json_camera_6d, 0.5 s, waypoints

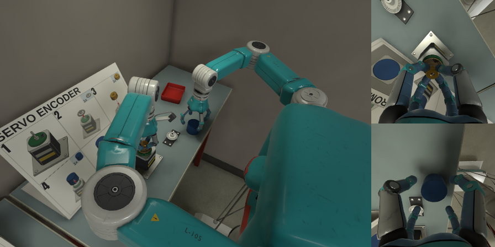R 38 -13 861, -14 71 69, 33 69 -65, 84, tips 0 -49 123, 49 0 123, 0 49 123, -49 0 123. L -138 68 674, -14 71 69, 89 40 -23, 16, tips 0 15 122, 17 0 122, 0 -15 122, -13 0 122. Base. Camera 644, 14 -71 -69
{"right": {"position": [0.038, -0.013, 0.861], "rotation": [0.935, -0.135, 0.327, 0.326, 0.689, -0.648], "gripper": 0.084, "thumb": [0.000, -0.049, 0.123], "index": [0.049, 0.000, 0.123], "middle": [0.000, 0.049, 0.123], "ring": [-0.049, 0.000, 0.123]}, "left": {"position": [-0.138, 0.068, 0.674], "rotation": [0.433, -0.583, 0.688, 0.890, 0.396, -0.225], "gripper": 0.016, "thumb": [0.000, 0.015, 0.122], "index": [0.017, 0.000, 0.122], "middle": [0.000, -0.015, 0.122], "ring": [-0.013, 0.000, 0.122]}, "base": [0.000, 0.000, 0.000]}

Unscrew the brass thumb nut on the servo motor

{"right": {"position": [0.046, -0.057, 0.818], "rotation": [0.936, -0.136, 0.326, 0.326, 0.688, -0.649], "gripper": 0.084, "thumb": [0.000, -0.048, 0.123], "index": [0.049, 0.000, 0.123], "middle": [0.000, 0.049, 0.123], "ring": [-0.050, 0.000, 0.123]}, "left": {"position": [-0.138, 0.067, 0.674], "rotation": [-0.626, -0.606, 0.490, 0.767, -0.363, 0.529], "gripper": 0.001, "thumb": [0.000, -0.019, 0.090], "index": [-0.028, 0.000, 0.072], "middle": [0.000, 0.029, 0.072], "ring": [0.029, 0.000, 0.072]}, "base": [0.000, 0.000, 0.000]}
